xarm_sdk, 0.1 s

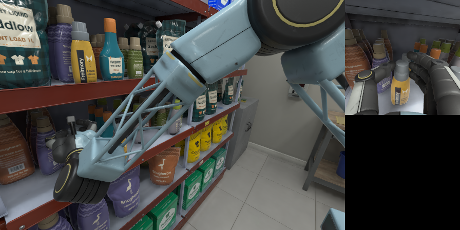R 944 126 175, 89 -46 -4, -46 -89 -1, 32, tips 0 -29 175, 30 19 176, 0 26 178, -30 28 179. Base. Camera 418 406 444, 44 -83 -35, -87 -49 6
arm.set_servo_cartesian([944.2, 125.9, 174.9, -158.5, -87.8, -49.0])
arm.set_gripper_position(178)
arm.move_thumb(0.0, -29.3, 175.3)
arm.move_index(30.3, 18.6, 175.8)
arm.move_middle(0.0, 25.9, 178.0)
arm.move_ring(-30.3, 28.5, 178.5)
base.move(0.0, 0.0, 0.0)

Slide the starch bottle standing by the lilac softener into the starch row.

arm.set_servo_cartesian([952.1, 88.2, 172.7, -169.9, -87.3, -32.1])
arm.set_gripper_position(96)
arm.move_thumb(0.0, -17.0, 171.2)
arm.move_index(30.3, 18.5, 175.9)
arm.move_middle(0.0, 16.7, 175.2)
arm.move_ring(-30.3, 17.6, 175.6)
